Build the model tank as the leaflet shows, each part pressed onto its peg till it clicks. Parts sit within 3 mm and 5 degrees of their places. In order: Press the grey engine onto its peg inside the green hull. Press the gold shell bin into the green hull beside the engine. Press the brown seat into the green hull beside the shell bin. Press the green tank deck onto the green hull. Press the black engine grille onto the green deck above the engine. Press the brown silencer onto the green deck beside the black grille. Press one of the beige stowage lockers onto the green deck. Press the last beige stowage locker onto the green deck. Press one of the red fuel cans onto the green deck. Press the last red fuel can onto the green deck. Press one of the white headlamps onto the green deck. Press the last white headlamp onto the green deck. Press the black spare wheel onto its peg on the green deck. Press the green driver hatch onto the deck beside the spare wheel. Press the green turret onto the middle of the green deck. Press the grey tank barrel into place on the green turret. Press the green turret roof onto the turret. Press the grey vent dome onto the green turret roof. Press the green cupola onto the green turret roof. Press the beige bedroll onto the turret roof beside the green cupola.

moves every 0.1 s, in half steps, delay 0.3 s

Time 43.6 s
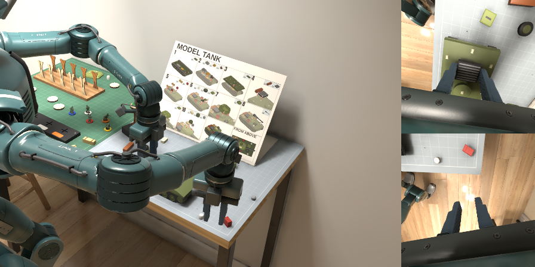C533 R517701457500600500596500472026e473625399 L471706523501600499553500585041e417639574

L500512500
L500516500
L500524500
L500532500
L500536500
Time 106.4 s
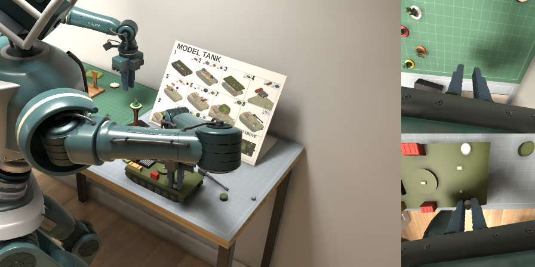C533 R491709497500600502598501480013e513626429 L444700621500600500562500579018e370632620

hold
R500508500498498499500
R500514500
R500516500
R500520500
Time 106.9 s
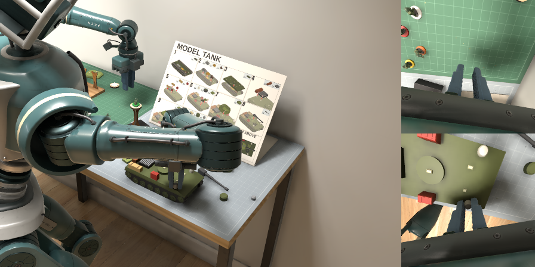C533 R491709497501600502600499494013e513625430 L444700620500600500562500579018e370632620

hold
R501518498
R501510498
R501502498
hold
R500502500
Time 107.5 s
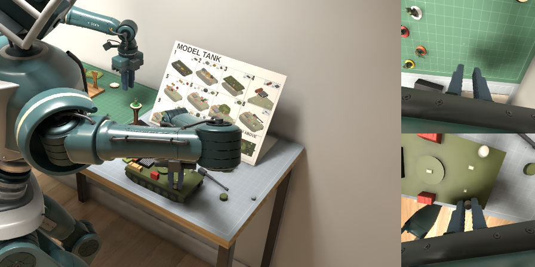C533 R491710497501600502600500494013e513625430 L444701621500600500562500579018e370632620

hold
hold
R500502500500500500510
R500502500500500500506
hold
R500500500
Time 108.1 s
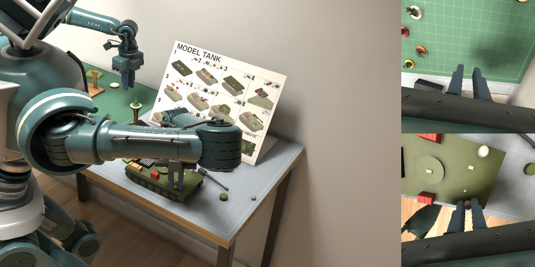C533 R491710497500600502600500494013e513625430 L444700621500600500562500579018e370632620

R500498500
R500488500
R500480500
R498480499
R500484500500500500481
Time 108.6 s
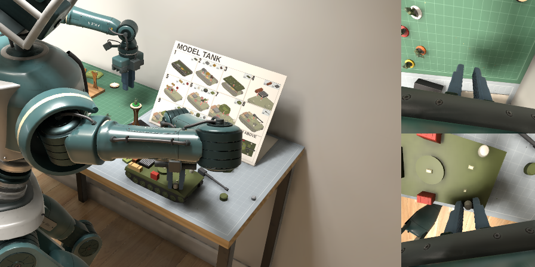C533 R491709497500600502600500494019e513625430 L444700621500600500562500579018e370632620

R500490500497500501500
hold
R500504500497500501500
R501508498
R500512500
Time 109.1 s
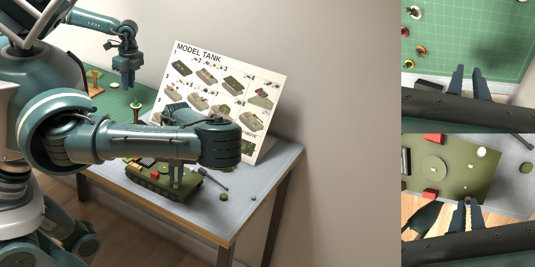C533 R491705497500600501600500494000e513623429 L444700621500600500562500579018e370632620

R500516500
R500518500
R500524500
R501530498
R501534498
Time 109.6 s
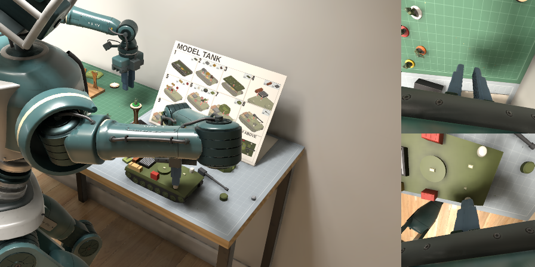C533 R491707497500600500600500494000e513624430 L444700620500600500562500579018e370632620

R501536498
R501532498
R500516500
R500498500e499492497
R500494500e498490499
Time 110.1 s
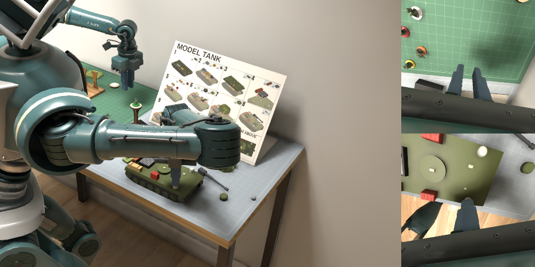C533 R491707497501600500600499494000e513624430 L443700620500600500562500579018e370632620

hold
hold
R500498500
hold
hold
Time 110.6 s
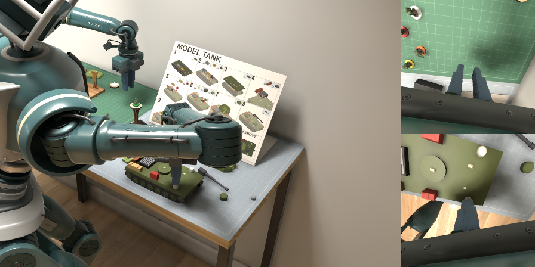C533 R491706497500600500600500494000e513623430 L444700621500600500562500579018e370633620

hold
R501498503
R498484515500502500500
R495470535500508500540
R486468567500514500500
R478472595500520500500
R469484610501524498500e495488617
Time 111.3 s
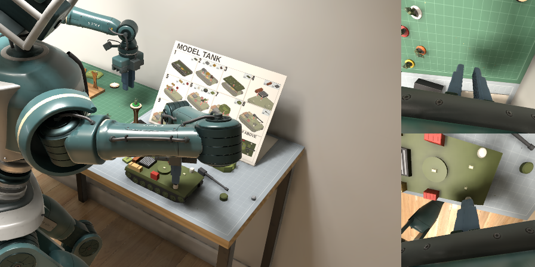C533 R491703499500600500600500492000e513621433 L444700620500600500562500579018e370633620

R461494615503526499500e486494621
R454502611502526501500
R450510606502526501500
R445530600501524498500
R444546590501522498500
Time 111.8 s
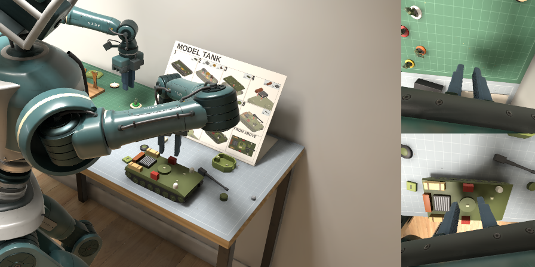C533 R482698526500600500596500471040e510620464 L444700621500600500562500579018e370632620

R448554576503520499500
R455550561503516499500
R466536543503512499500
R477524526503508499500
R491512511
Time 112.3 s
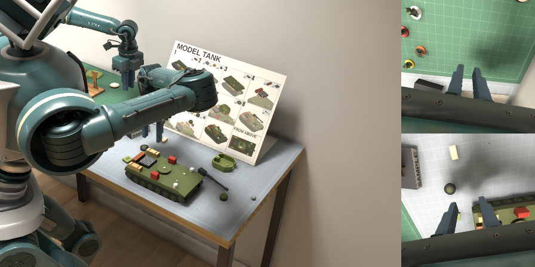C533 R467708551500600499588500452040e499629489 L444701621500600500562500579018e370632620

R498504503500500500500
hold
hold
R501504498500508500500
R500508500500514500500
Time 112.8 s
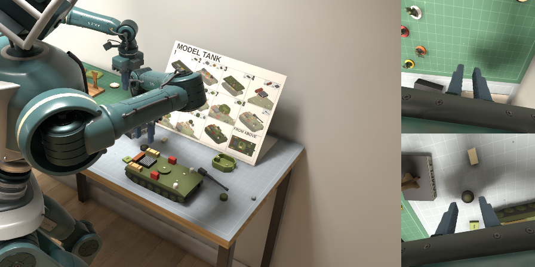C533 R463713556500600500585500447040e496632493 L444700621500600500562500579018e370632620

R500516500500512500500
R500522500500508500500
R500530500
R500534500
R500526500
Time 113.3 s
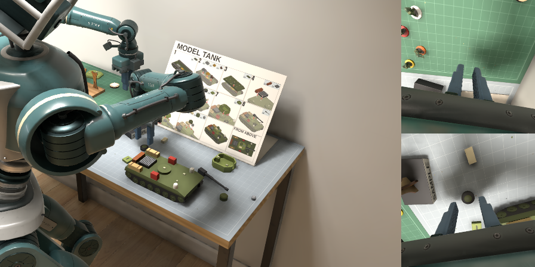C533 R463715555500600500581500441040e496633494 L444700621500600500562500579018e370632620

R500512500500500500481
R500504500
hold
hold
hold
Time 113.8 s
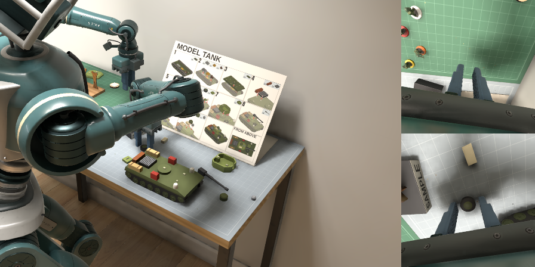C533 R463722556500600500580500440040e495637494 L444700621500600500562500579018e370632620

hold
hold
hold
hold
R506478494500502500494
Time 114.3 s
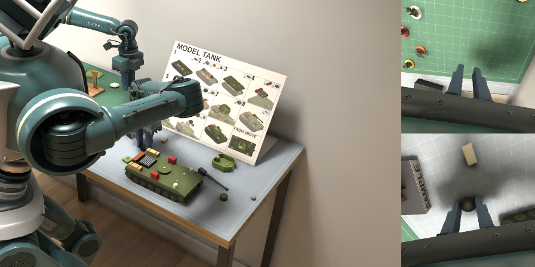C533 R463722556500600500580500440027e495637494 L444700621500600500562500579018e370632620

R514456485
R533440466e530452460
R549430444500502500500e541444438
R555426431e546440415
R557432425500502500500e541448408
R557452413
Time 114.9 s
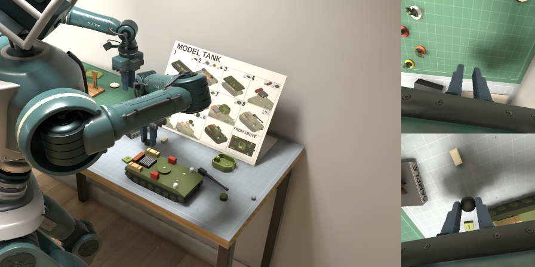C533 R470709548500600500579500439027e502627485 L444700621500600500562500579018e370632620

R557474401498502499500
R551494393498504499500
R546506389
R536518397500502500500
R525528414
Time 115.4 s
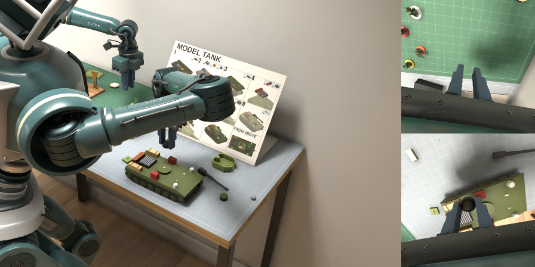C533 R485698523501600501578500437027e512618457 L444700621500600500562500579018e370632620

R514532443
R506528471e500510481
R503516488e500500493
hold
R500500500
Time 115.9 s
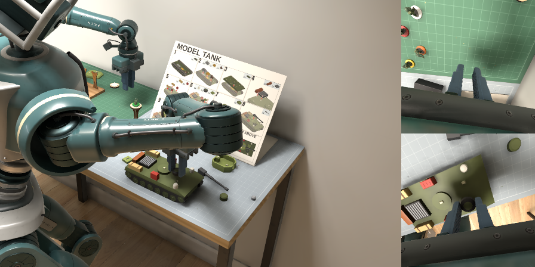C533 R491705504501600501577500436027e514621437 L444700621500600500562500579018e370632620

hold
R499502502
R500510500499502502500
R502518501501502503500
R502516501501500503500
R500512500
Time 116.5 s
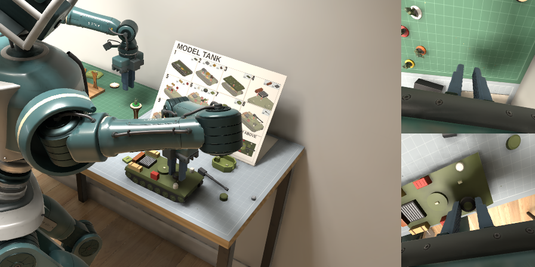C533 R491706503501600501577500436027e514622437 L444700621500600500562500579018e370633620

R500510500
R500508500
hold
hold
R500502500500500500510
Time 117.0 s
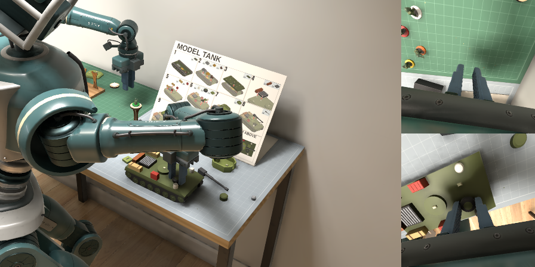C533 R492709503499600501577501436027e514624437 L444700621500600500562500579018e370633620

R500502500500500500506
hold
hold
R500494500
R500486500
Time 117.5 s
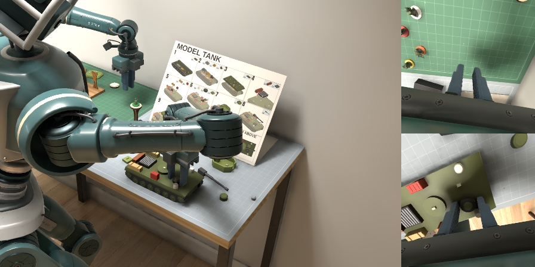C533 R492710503500600501577501436033e514624438 L444701621500600500562500579018e370633620

R500482500
R500484500
R500490500500500500467
R499496502
R499500502498500499500
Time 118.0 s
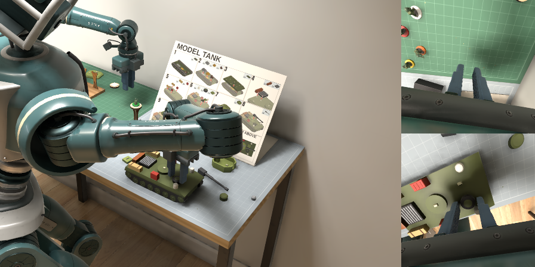C533 R492707503500600501577501436033e514622437 L444700621500600500562500579018e370633620

R500506500
R500512500
R500514500
R500514500
R500520500
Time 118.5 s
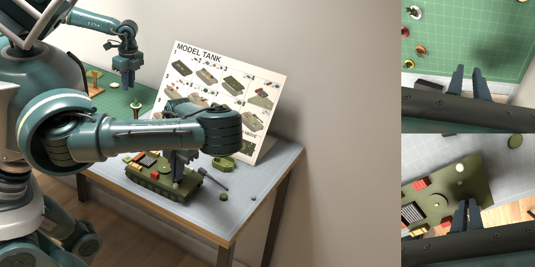C533 R491708503500600500577500436000e514623438 L444700621500600500562500579018e370633620

R500526500
R501534498 L502502501
R503536499
hold
R503524499
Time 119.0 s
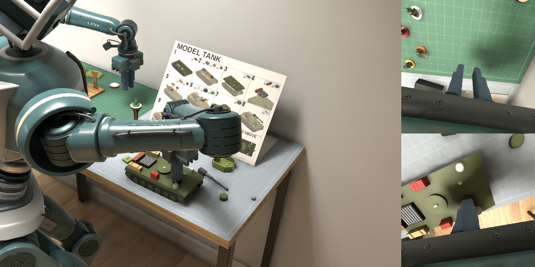C533 R491708503501600500577500436000e514623438 L443700620500600500562500579018e370632620

R502504501
R500494500
R500492500
hold
hold
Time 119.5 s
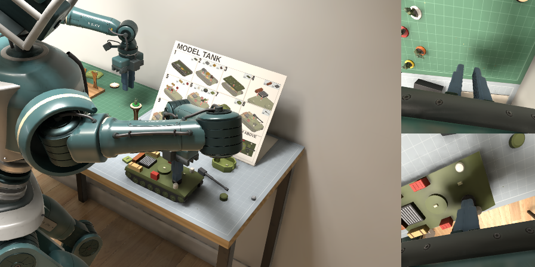C533 R492707503500600500577500436000e514623438 L444701621500600500562500579018e370633620

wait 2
R499498502
R494484506e499486506
R484472514500502500500e498478515
R462472535e497480546
R440478554500502500536
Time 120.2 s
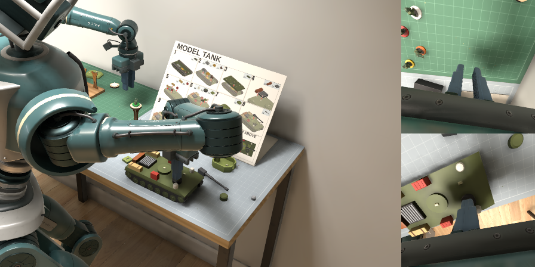C533 R491706504500600500577500436000e514621438 L444700621500600500562500579018e370632620

R425486571500504500500
R416494577
R413498578502502501500
R415502576502504501500e465502608
R422510569
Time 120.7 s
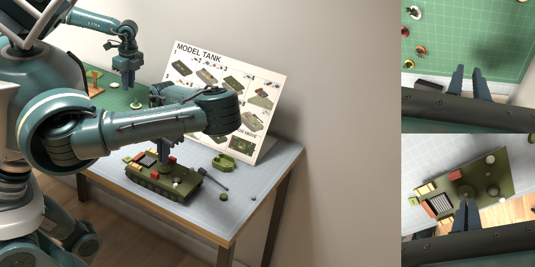C533 R474700519500600499575499434016e511618459 L444701621500600500562500579018e370632620

R434520560501502498500
R452540543
R471552527
R483548515
R490536508502500501500
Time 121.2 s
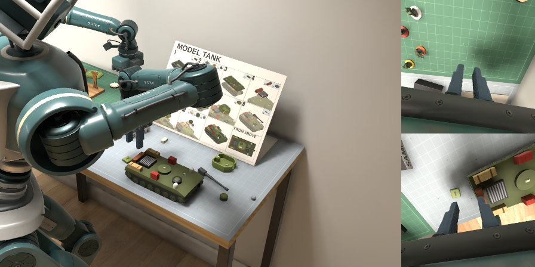C533 R455703535501600499573499432036e501622485 L444701621500600500562500579018e370632620

R498518503
hold
R500500500
hold
hold
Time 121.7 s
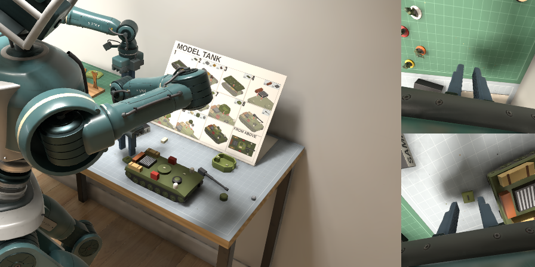C533 R452713538500600500573500432036e500628489 L444701621500600500562500579018e370632620

hold
R501516498500502500500
R501532498
R500536500
R500532500
R500522500
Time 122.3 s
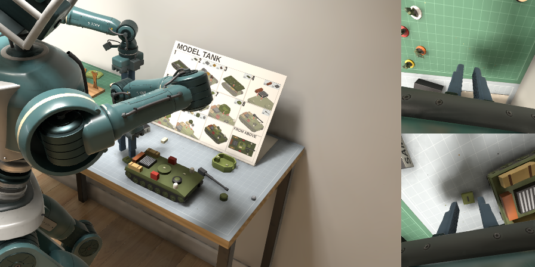C533 R451717538500600500573500431036e499630489 L444701621500600500562500579018e370632620

R500510500500498500482
R500504500
R500502500500500500500
R500500500500502500500
hold
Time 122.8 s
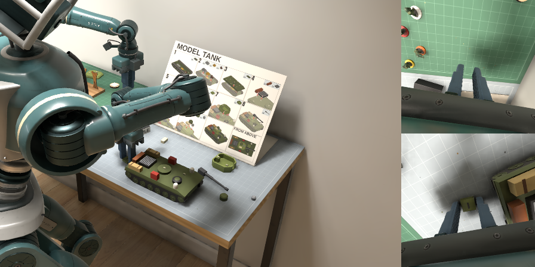C533 R451721538500600500573500432024e499633490 L444701621500600500562500579018e370632620

hold
R502476497
R507450493
R515426483500498500500
R523412474500496500500
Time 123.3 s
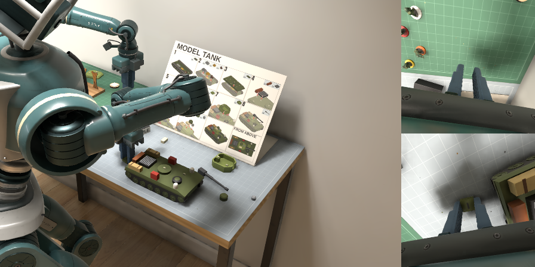C533 R451719538500600500573500431023e499632489 L444701621500600500562500579018e370632620

R535426463500494500500e523444444
R550452454499492502500
R571478443499490502500
R592492432498488499500
R604500435498486499500
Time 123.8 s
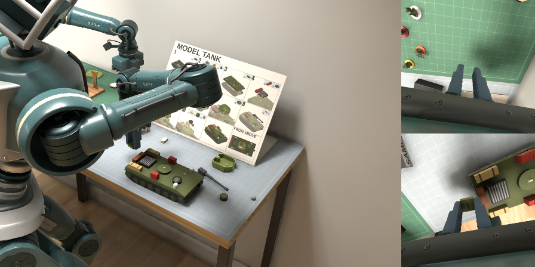C533 R462700528500600501576501435023e506618475 L444701621500600500562500579018e370632620

R606506444498486499500
R600512454498488499500
R587518467498490499500
R559524481500492500500
R531524491501496498500
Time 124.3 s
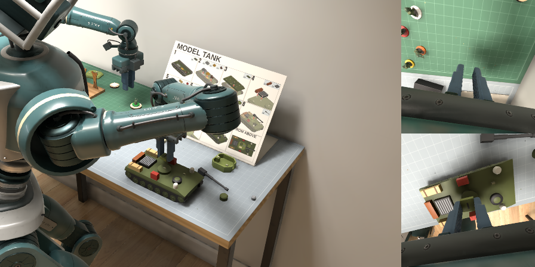C533 R488701514500600501583500444023e513620448 L444701621500600500562500579018e370632620

R513514499
R503506499
hold
hold
hold
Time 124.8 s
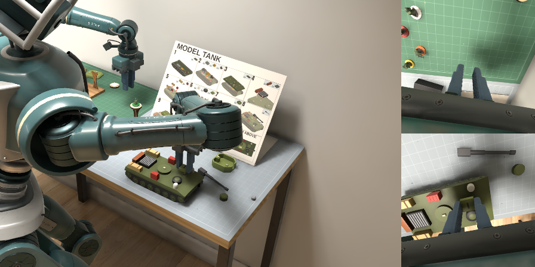C533 R496705511501600501585500447023e514623443 L444701621500600500562500579018e370632620

hold
R499498502
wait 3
R500510500498498503500
R500520500497498505500
R501518498
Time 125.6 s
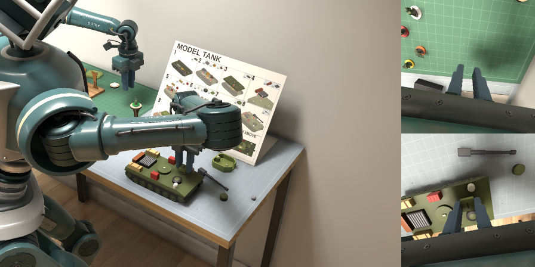C533 R496705512501600501585500447023e514623443 L444701621500600500562500579018e370632620

R501512498
R500510500
R500512500
R500514500e501502503
R500518500e500506507
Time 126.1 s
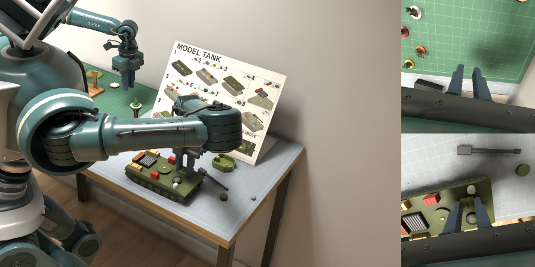C533 R496709511498600500585501448023e514625444 L444701621500600500562500579018e370632620

R500524500499500502500e501508506
R500526500
R500526500
R500524500
R498514499
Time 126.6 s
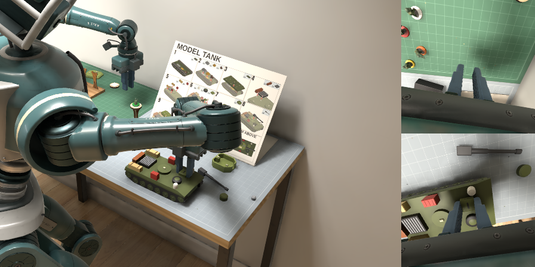C533 R496710511499600500585501448023e514625445 L443700620500600500562500579018e370632620

R498504499
R498502499
hold
hold
hold
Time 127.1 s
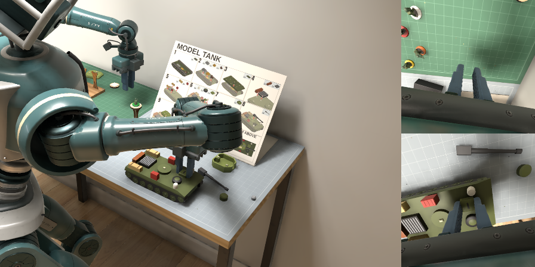C533 R496710511499600500585501448023e514625445 L444701621500600500562500579018e370632620

R499502502499500502510
R499502502499500502505
hold
R500500500
R500496500
R500478500
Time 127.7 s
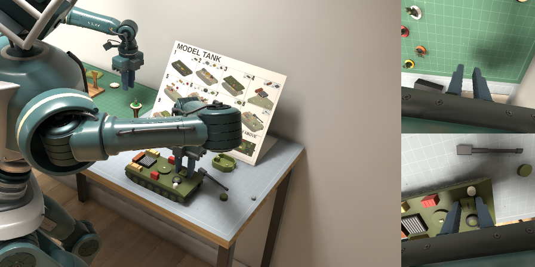C533 R496710512498600499585501448028e514625445 L444701621500600500562500579018e370632620

R503458502
R515454514
R531462529500502500540
R553484547500504500540
R570506562501504498540
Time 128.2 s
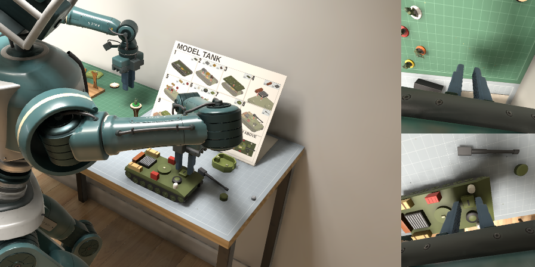C533 R498703513498600500585501448028e514622444 L444700621500600500562500579018e370632620

R580526569501504498538
R582536573499506497500
R575538566
R564534556501504498500
R546526540
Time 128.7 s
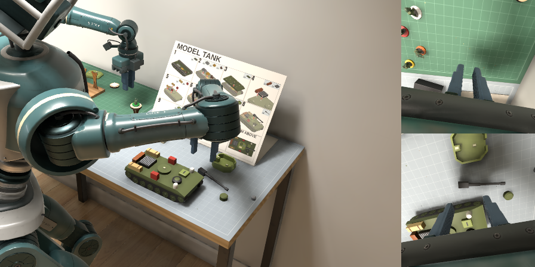C533 R514704528499600500583501445064e513627459 L444701621500600500562500579018e370632620

R529518525502502497500
R514510511
hold
hold
hold
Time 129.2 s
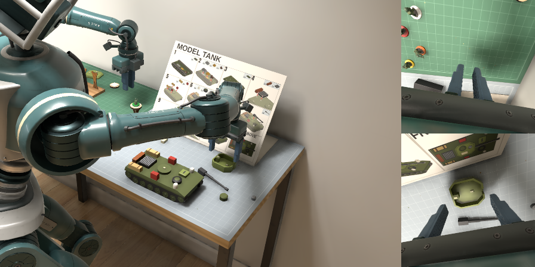C533 R527711540499600500582500442079e510634470 L444701621500600500562500579018e370632620

R501518503
R500536507
R501542506
R502536501
R500522500
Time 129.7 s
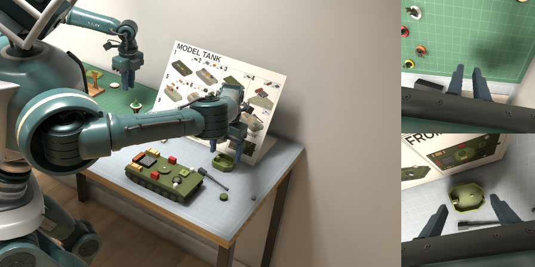C533 R527716541500600500582500442079e510637471 L444701621500600500562500579018e370632620

R498512499500500500481
R500504500
hold
hold
hold
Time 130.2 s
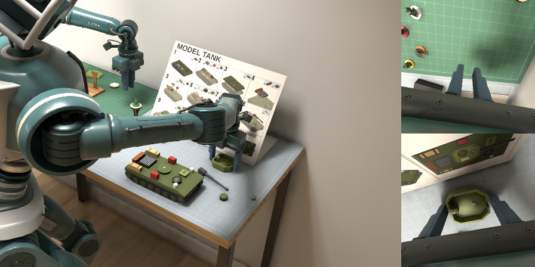C533 R527721541500600500582500442079e509640472 L444701621500600500562500579018e370632620

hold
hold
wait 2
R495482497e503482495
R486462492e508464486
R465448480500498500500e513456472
